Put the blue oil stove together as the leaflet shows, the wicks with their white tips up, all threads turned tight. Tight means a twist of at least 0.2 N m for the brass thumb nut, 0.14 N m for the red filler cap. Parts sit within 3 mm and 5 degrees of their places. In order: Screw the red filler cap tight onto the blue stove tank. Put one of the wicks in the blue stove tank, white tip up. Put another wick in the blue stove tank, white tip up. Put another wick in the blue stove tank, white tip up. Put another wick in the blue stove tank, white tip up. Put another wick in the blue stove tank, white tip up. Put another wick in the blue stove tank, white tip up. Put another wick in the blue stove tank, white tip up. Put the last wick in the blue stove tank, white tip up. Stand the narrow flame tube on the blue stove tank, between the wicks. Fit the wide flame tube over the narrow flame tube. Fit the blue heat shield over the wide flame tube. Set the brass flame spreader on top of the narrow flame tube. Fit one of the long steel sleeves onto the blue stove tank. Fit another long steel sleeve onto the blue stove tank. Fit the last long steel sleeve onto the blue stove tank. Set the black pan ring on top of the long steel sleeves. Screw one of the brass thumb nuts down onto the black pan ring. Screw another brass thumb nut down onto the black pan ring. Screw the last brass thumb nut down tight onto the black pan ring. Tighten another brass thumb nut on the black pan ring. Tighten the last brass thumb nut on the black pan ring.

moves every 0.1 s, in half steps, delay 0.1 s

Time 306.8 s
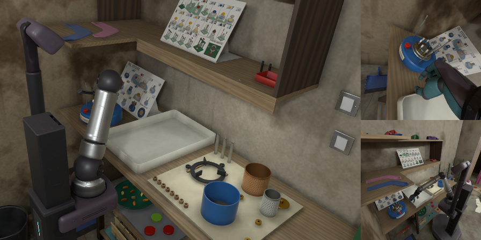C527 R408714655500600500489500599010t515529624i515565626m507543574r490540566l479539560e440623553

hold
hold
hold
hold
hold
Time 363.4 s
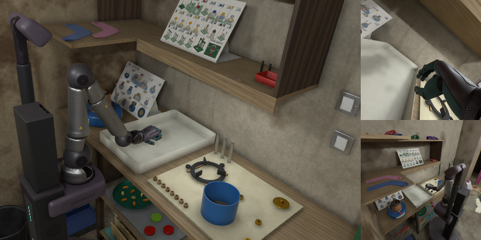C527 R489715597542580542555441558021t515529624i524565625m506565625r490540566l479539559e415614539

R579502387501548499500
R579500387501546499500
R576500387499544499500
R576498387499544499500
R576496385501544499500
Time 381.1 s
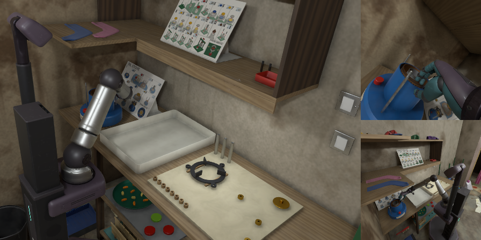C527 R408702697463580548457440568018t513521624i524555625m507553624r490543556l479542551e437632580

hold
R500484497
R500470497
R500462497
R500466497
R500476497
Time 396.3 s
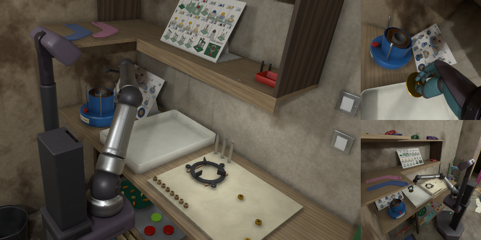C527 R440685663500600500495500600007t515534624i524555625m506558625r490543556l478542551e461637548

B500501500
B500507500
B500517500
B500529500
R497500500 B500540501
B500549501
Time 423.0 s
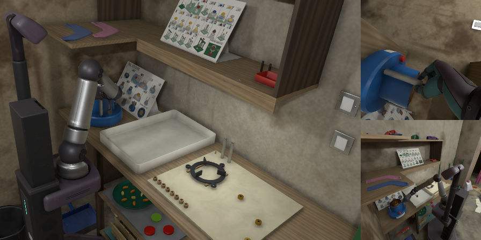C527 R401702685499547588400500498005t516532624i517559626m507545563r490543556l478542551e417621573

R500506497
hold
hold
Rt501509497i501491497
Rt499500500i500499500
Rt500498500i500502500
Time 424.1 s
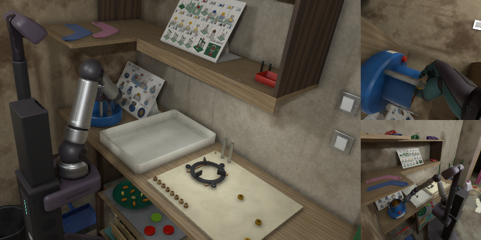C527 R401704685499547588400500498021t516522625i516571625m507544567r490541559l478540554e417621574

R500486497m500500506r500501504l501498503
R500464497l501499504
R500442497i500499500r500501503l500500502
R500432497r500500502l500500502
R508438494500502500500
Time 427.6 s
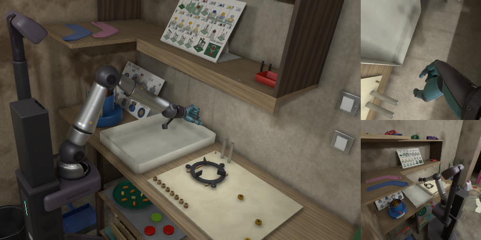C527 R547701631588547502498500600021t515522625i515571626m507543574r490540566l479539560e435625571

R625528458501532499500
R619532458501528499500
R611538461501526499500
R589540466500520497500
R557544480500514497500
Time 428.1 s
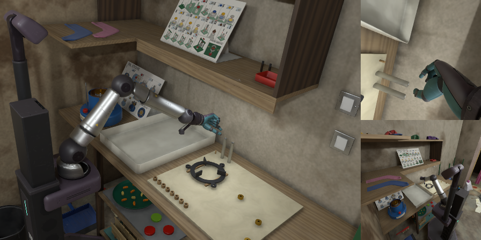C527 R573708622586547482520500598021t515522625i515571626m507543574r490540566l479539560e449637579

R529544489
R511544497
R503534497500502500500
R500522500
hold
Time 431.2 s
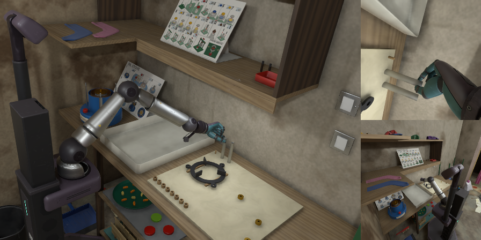C527 R578719620586547478525500597005t515532624i516559625m507544571r490540563l479539557e454647587

R493454502500498500500m500500497r500500497l500500498
R483456509500496500500i502482493m500500497r500500497l500500498
R458462524500490500500
R431466542500484500500m500500497r500501498l500501498
R406468557500480500500
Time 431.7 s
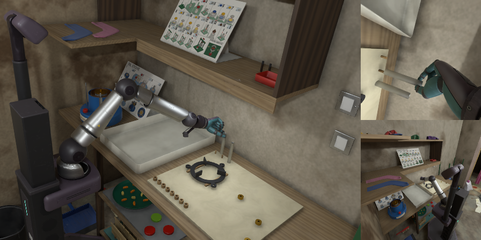C527 R576711622586547480523500597004t515532624i516559626m507544566r491540558l479540553e452642583

R394466563500478500500
R390466567500476500500t502518494m500501498r499501499l500501499
R390464567500476500500
R390464567500476500500
R389464569501476501500r500501499l500501499
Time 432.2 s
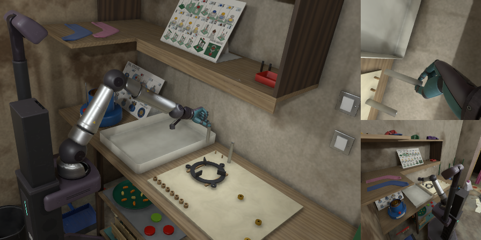C527 R554704636588546494507500600005t515532624i516559626m507545563r490542557l478541551e439632581

R388466567500476500500
R389466566500478500500
R390466567500478500500
R390466567500480500500
R390466567499480501500
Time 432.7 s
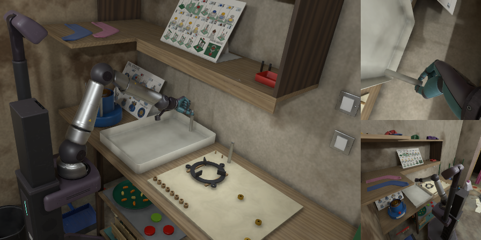C527 R531696651588546509490500599005t515532624i516559626m507545563r490542556l478542551e427625577

R389466569500480503500
R390464567501482501500
R390466567501484501500
R389468569500486500500
R392466569500486500500
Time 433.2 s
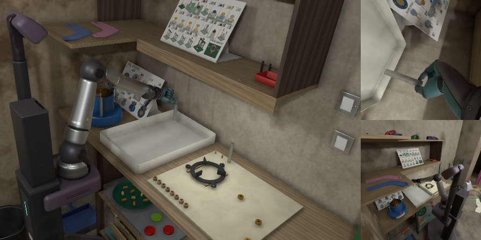C527 R507689667586547521476500597005t515532624i516559626m507545563r490542556l478542551e418621572

R392466569500488500500
R392466569500488500500
R389466569500490500500
R389466569500492500500
R390468570
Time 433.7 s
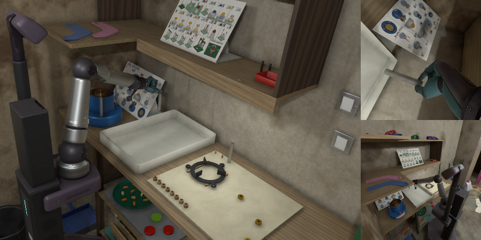C527 R483683683583547529467500594005t515532624i516559626m507545563r490542556l478542551e409620573

R389466571501496499500
R389468571
R389466571
R390468570
R390466570501502501500
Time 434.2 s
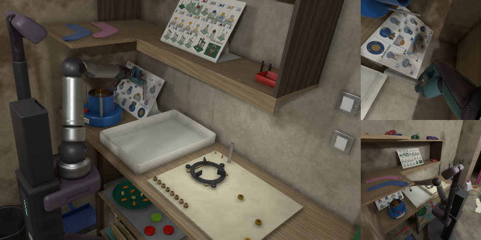C527 R460676699583547531465500593005t515532624i516559626m507545563r490542556l478542551e396622579

R390468570500504500500
R389468571500504500500
R389470571501506499500
R388470570501506499500
R389470569501508499500
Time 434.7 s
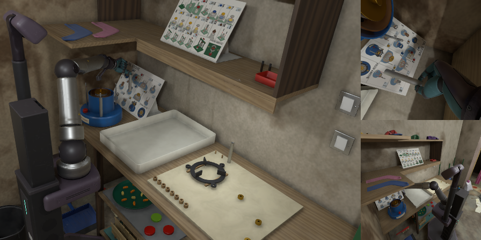C527 R436670715583547529467500594005t515532624i516559626m507545563r490542556l478542551e386629588

R395472566500508500500
R415480552
R439490536501504501500
R467496518
hold
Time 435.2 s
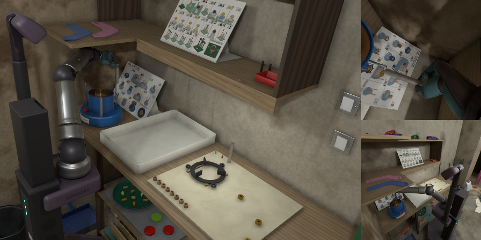C527 R416665728585547525472500596005t515532624i516559626m507545563r490542556l478542551e380640600

hold
hold
hold
hold
hold
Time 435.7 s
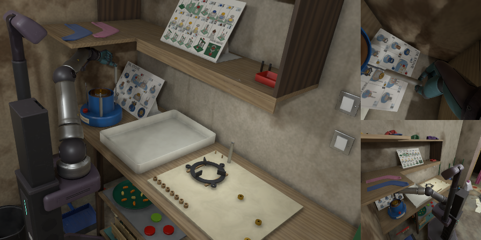C527 R414665729585547525472500596005t515532624i516559626m507545563r490542556l478542551e380641601

R503496494
hold
hold
hold
hold
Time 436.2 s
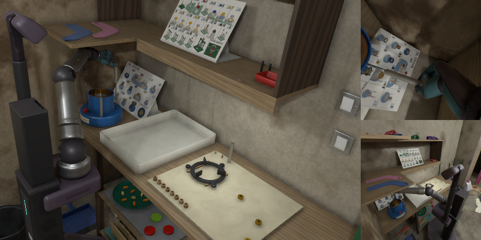C527 R414665729585547525472500596005t515532624i516559626m507545563r490542556l478542551e380641601

hold
R499500499
R497504500
R499506499
R500508497
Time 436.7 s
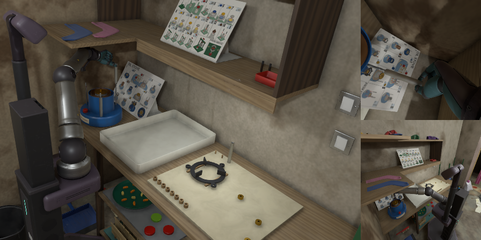C527 R414666729585547525472500596005t515532624i516559626m507545563r490542556l478542551e380641601

R500508497
R500508497
R498508496
R498508496
R498508496
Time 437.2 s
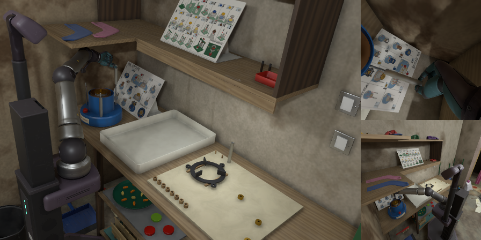C527 R414668729585547525472500596005t515532624i516559626m507545563r490542556l478542551e379641601

R500506497
hold
hold
hold
R501520496
R501544496499502501500
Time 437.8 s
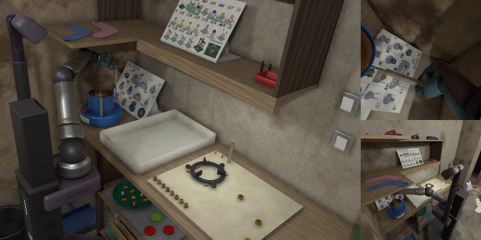C527 R414669729585547525472500596005t515532624i516559626m507545563r490542556l478542551e379641601

R503562497496502510500
R503566497495500517500
R506566497492500529500
R506566497490500534500
R504566498489500539500
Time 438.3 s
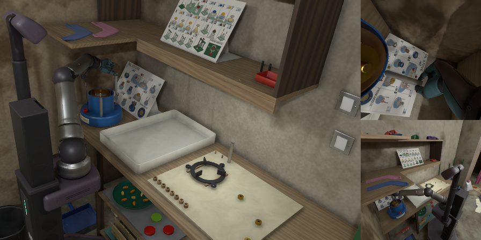C527 R414681729581555523473500596005t515532624i516559626m507545563r490542556l478542551e379642603

R504566498490500540500
R504562498491500536500
R503552497493500531500
R503542497495500520500
R501534496498500511500
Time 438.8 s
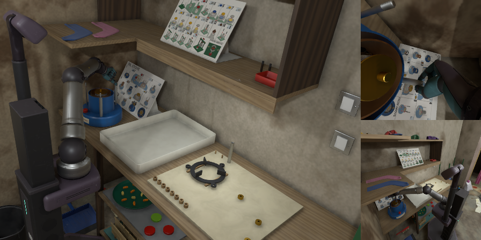C527 R415696729563575518473500596005t515532624i516559626m507545563r490542556l478542551e389643606

R501530496
R500526497
R500516497
hold
hold
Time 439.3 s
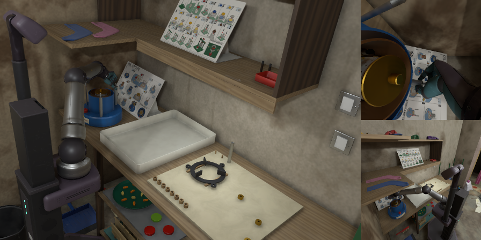C527 R415703729559579517473500596005t515532624i516559626m507545563r490542556l478542551e390644607

hold
Rt502514496i502487496
Rt501505499i501495499
Rt500499500i500501500
Rt500497500i500503500
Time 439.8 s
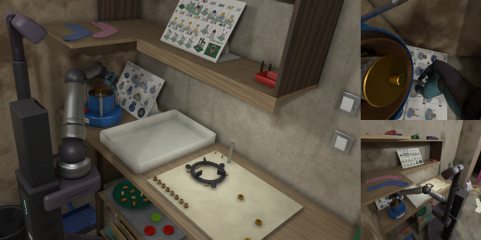C527 R415703729559579517473500596006t516532625i516560626m507545563r490542556l478542551e390644607

Rt500495500i500505500
Rt499489499i499512499m500499505r500500503l500498504
Rt499493500i499509500m500499504r500499504l500499503
Rt500496500i500505500m500499507r500498507l501498506
Rm499500506r500500504l500500503
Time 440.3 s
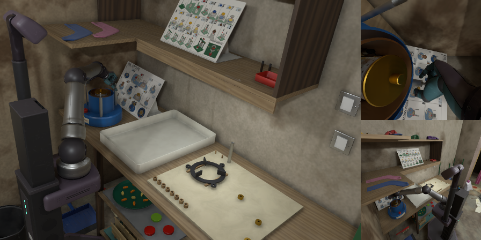C527 R415703729559579517473500596021t515522624i515571626m507544567r490542559l478541554e390644607

Rt500501500m499500506r500500504l500500503
R500494497m500500502r500500502l500500502
R500474497m500500502r500500502
R500450497r500500502
R500434497l501500501
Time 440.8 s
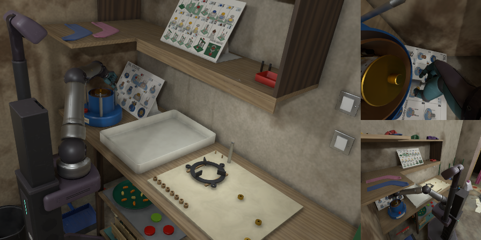C527 R415702729559579517473500596020t515522624i515572626m506543573r490541565l478540558e390644607

R503430494r500499501
R517442485
R537454472500502497500l500499501
R568470451498506496500
R591478435500508494500
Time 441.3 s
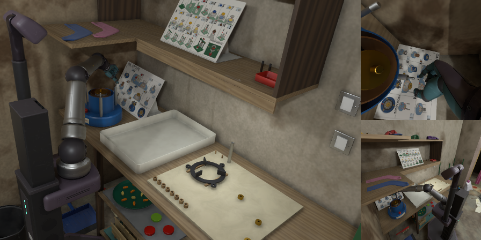C527 R419690727560578517473500596020t515522624i515572626m506543574r490540566l479539559e393641604

R605486423500508494500
R612492419500508494500
R613498417500510494500
R615502418500512492500
R615504418500512492500
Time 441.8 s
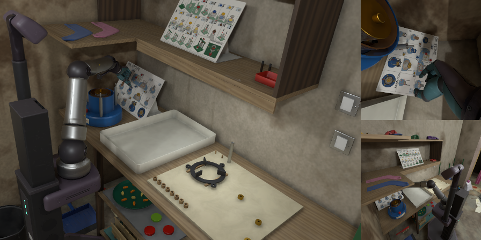C527 R442688711564576513480501598020t515522624i515572626m506543574r490540566l479539560e398630593

R612504419500512492500
R613504417500512492500
R613506417500512492500
R615508418500512492500
R615510418500514492500
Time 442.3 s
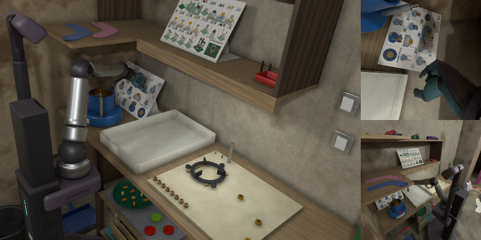C527 R466689694570571507488502599020t515522624i515572626m506543574r490540566l479539560e403625585

R613510420500514492500
R612510419498514490500
R613510420498514490500
R613512420500514489500
R613514420501514490500
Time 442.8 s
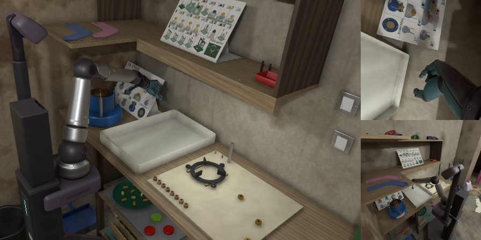C527 R491691677575566499499503600020t515522624i515572626m506543574r490540566l479539560e408623581

R613514417501514490500
R613514417500514492500
R613514420498514490500
R613514420498514490500
R613516420501512490500
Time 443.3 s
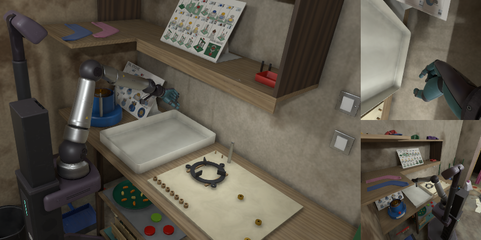C527 R516694659579561491509503599020t515522624i515572626m506543574r490540566l479539560e415624580

R613516420501512490500
R613516420501512490500
R613518420500512492500
R613518420500512492500
R612520419500512492500
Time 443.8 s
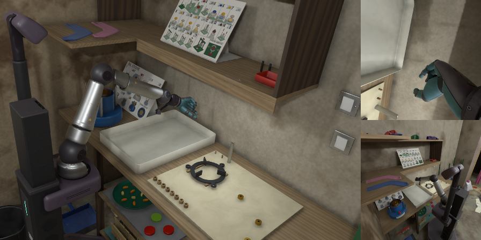C527 R540698643581556483519502598020t515522624i515572626m506543574r490540566l479539560e427627581

R612520419500512492500
R612522419500512492500
R613524420500510492500
R612528421500510492500
R611530423501510493500
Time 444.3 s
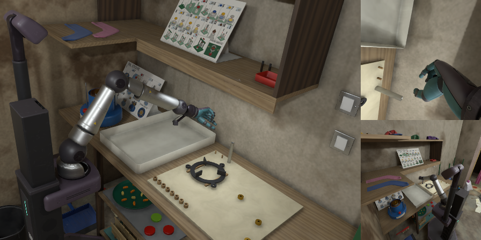C527 R565703625583551476527502596020t515522624i515572626m506543574r490540566l479539560e442633579

R605536426501508493500
R594540432500506494500
R568544448500504494500
R540544469
R515544487500502497500
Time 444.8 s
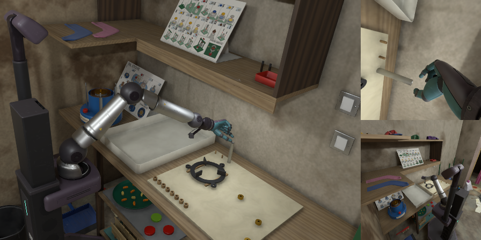C527 R585711611583547471532500595020t515522624i515572626m506543574r490540566l479539560e459643575

R504542496
R499530499
hold
hold
R499500499
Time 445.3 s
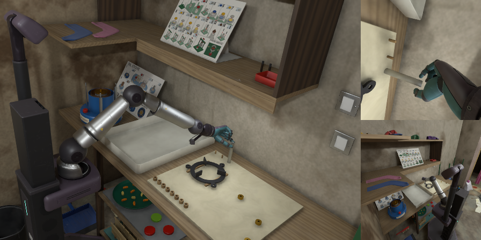C527 R586718611583547471533500594020t515522624i515572626m506543574r490540566l479539560e461648579

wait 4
R497500500
hold
hold
hold
Rt500505500i499493500
hold
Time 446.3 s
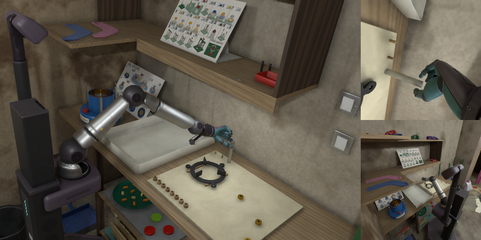C527 R586719611583547471533500594020t515522624i515572626m506543574r490540566l479539560e461648580

Rt500505500i500493499
Rt500504500i501492499
Rt500504500
Rt500504500
Rt500500499i500501500
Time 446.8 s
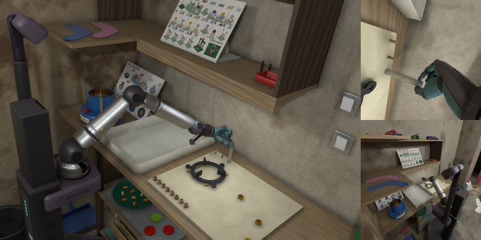C527 R586719611583547471533500594008t515529624i516561625m506543574r490540566l479539560e461648580

Rt501506498i501494498m500500499r500500499l500500499
Rt501512497i502487496m500500497r500500497l501500497
Rt502516495i503484494
R499494499m500500497r500500497l501501497
R499478499t501516495i502485495m500500497r500500497l501501497
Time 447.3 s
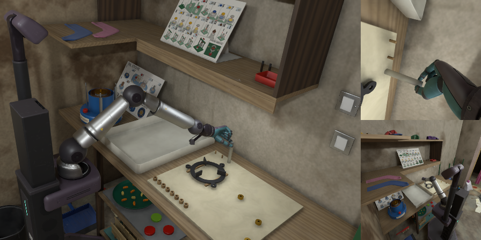C527 R586719611583547471533500594005t515531624i516559625m506544572r490540564l479539557e461648580

R497462500m500500497r500500497
R490454502i502485494m500500497r500500497l500500498
R478456509
R450466524500498500500m500500497r500501497l500500498
R419470539500496500500
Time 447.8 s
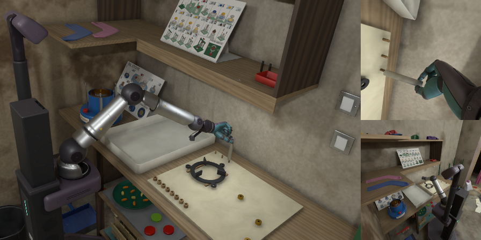C527 R585712611583547471533500594005t515531624i516558625m506544567r490540559l479540554e459645577

R395472550500494500500t502516495m500500497l500501498
R382470556500492500500
R377468558500492500500t503516495m500501498r499501499l500501499
R376468559500492500500
R377466558500492500500
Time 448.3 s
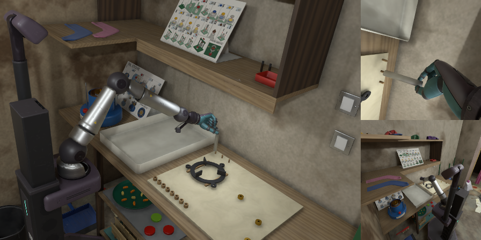C527 R564706622585546475529500596005t515531624i517558625m506544564r490541557l479541551e441636585

R377468558500492500500r500502499l500501500
R377468558500492500500
R376468559500490500500
R377468558500490500500
R376468556500490500500
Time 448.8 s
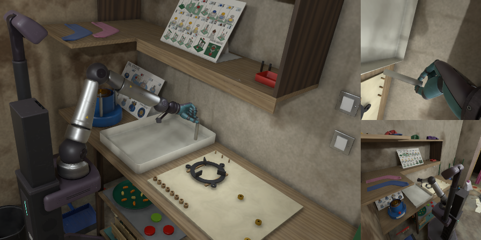C527 R538700635586546481522500598005t515531624i517558625m506545563r490543556l478542551e417629589

R376468556500490503500
R376468559499490501500
R377468558500488500500
R377468558500488500500
R377470558500488500500
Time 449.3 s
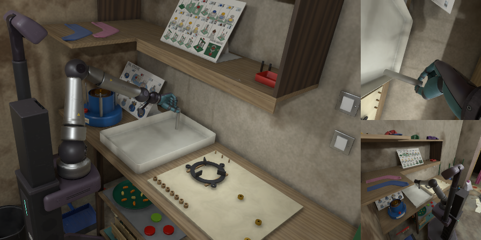C527 R511693648588547487514500599005t515531624i517558625m506545563r490543556l478542551e395627588

R377470558500488500500
R376470559500488500500
R376470559500490500500
R376470559500490500500
R377470558500488500500
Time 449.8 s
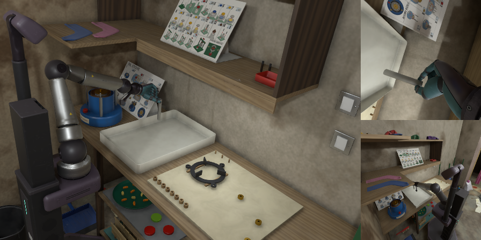C527 R485687662588547495505500600005t515531624i517558625m506545563r490543556l478542551e376629584

R377470558500488500500
R377470558500488500500
R376472556500488500500
R376472559500488500500
R377472558500488500500e446532490
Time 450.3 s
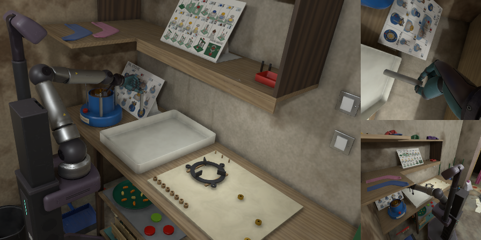C527 R458681675588547503496500600005t515531624i517558625m506545563r490543556l478542551e361634579

R377472558500488500500e450534495
R377472558500488500500e456532497
R377472558500490500500e466528498
R379474559500490500500e477520501
R377474561501490501500e483518506
